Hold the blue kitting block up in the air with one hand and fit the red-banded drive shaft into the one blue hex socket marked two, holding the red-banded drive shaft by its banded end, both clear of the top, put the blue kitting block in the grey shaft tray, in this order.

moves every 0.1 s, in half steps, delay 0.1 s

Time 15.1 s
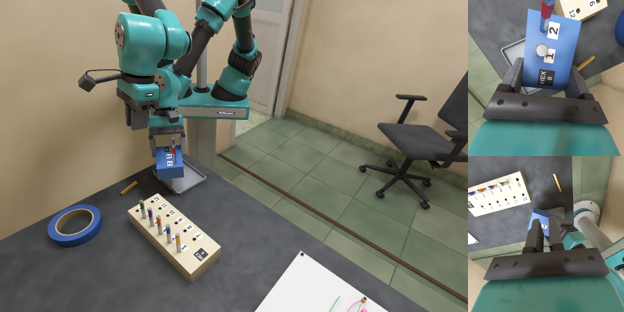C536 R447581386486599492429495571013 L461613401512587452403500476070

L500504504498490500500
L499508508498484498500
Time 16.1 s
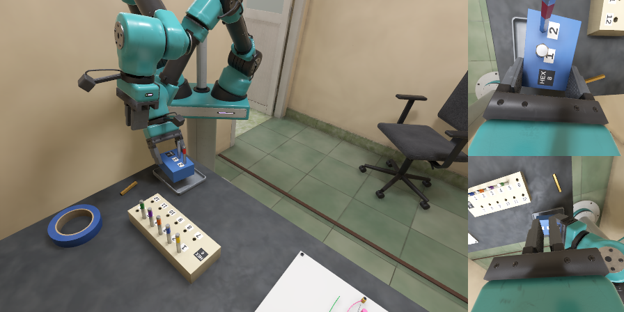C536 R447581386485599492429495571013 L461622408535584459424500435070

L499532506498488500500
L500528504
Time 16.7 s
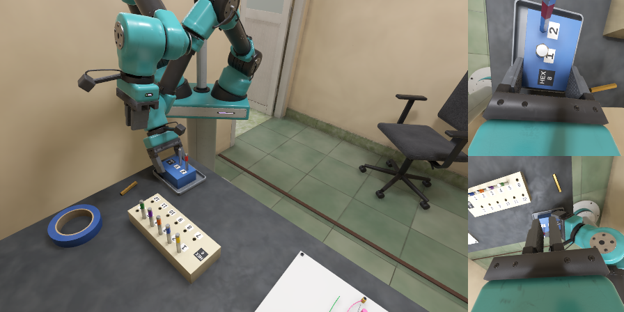C536 R447581386485599492429495571013 L461630409539584462430500429070

hold
L500504500498500500511
hold
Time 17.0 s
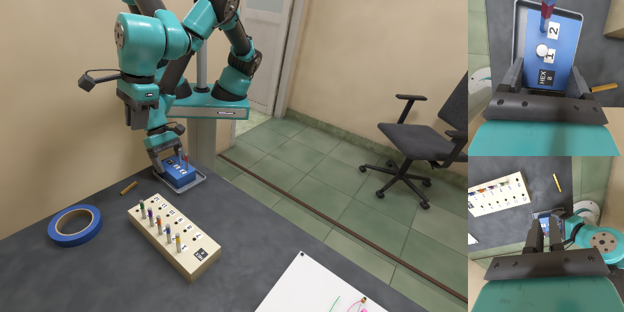C536 R447581386485599492429495571013 L461630410539584462430500429070

hold
hold
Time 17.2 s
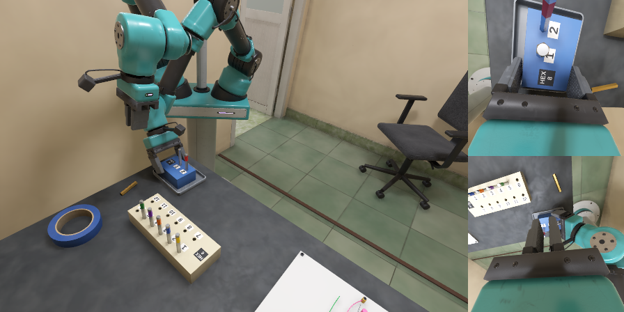C536 R447581386485599492429495571013 L461630410539584462430500429081

L502498500
L500496500
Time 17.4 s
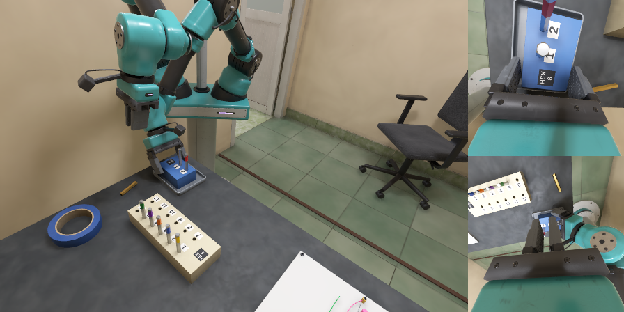C536 R447581386485599492429495571013 L461630410539584462430500429081

L498490502
L496478504
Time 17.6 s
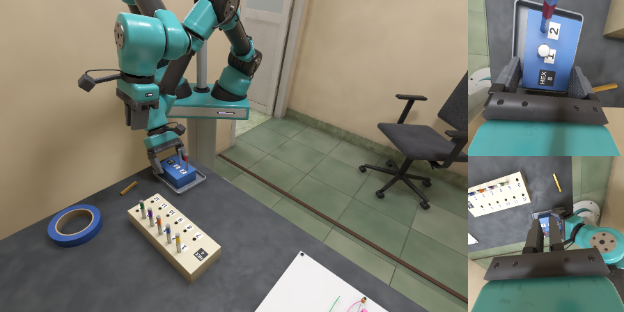C536 R447581386485599492429495571013 L461630410539584461430500429081

L494462505
L493446507
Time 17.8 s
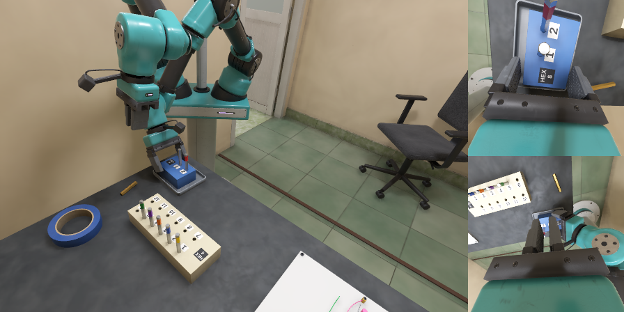C536 R447581386485599492429495571013 L461627410539584461430500429081

L491436509
L491430511
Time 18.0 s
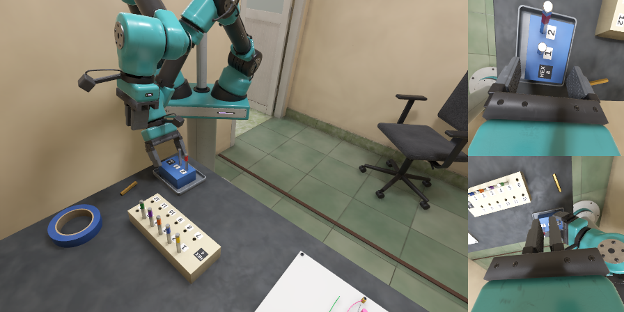C536 R447581386485599492429495571013 L460620411539584461430500429081

L489430509
L491434509
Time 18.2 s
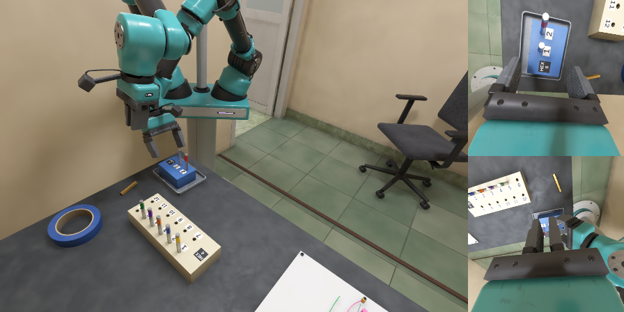C536 R447581386485599492429495571013 L459613412539584461430500429081

L493450507
L496468504
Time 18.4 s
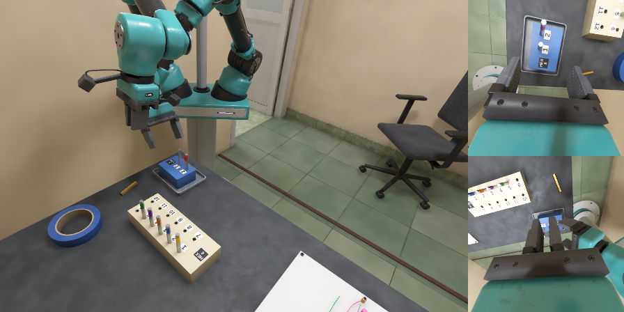C536 R447581386485599492429495571013 L457606413539584461430499429081

L498482502
hold
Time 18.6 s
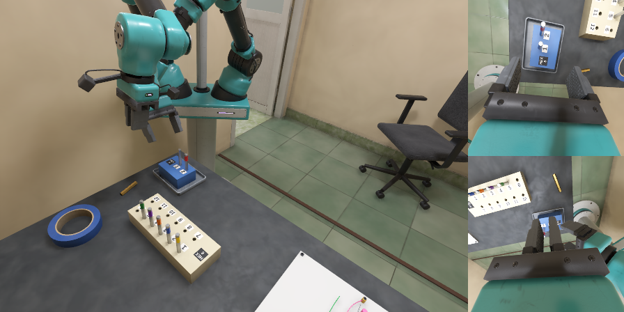C536 R447581386485599492429495571013 L457603413539584461430500429081

hold
hold
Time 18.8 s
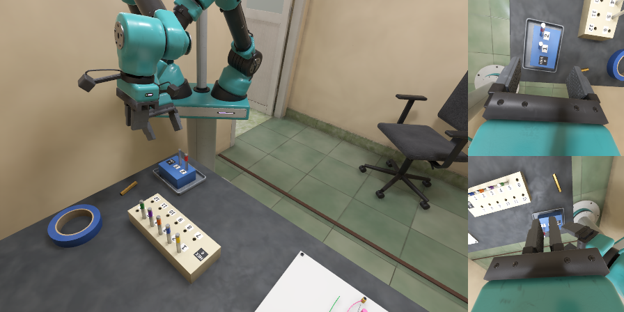C536 R447581386485599492429495571013 L457603413539584461430500429081

hold
hold
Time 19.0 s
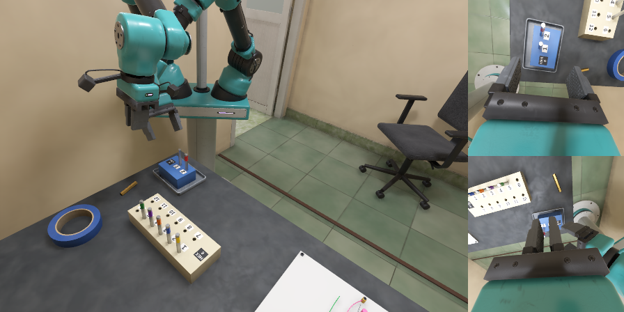C536 R447581386485599492429495571013 L457603413539584461430500429081

hold
hold
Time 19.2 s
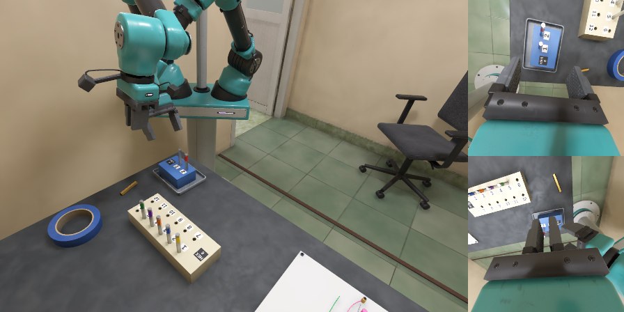C536 R447581386485599492429495571013 L457603413539584461430500429081

hold
hold
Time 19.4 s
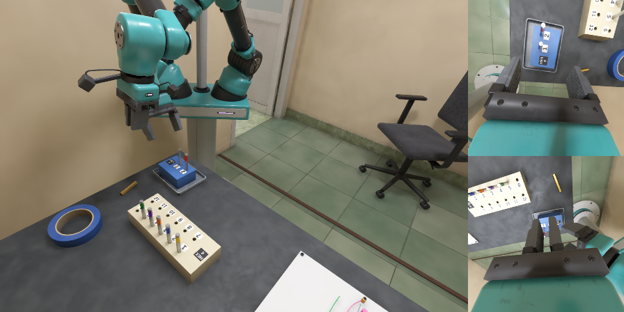C536 R447581386485599492429495571013 L457603413539584461430500429081

done
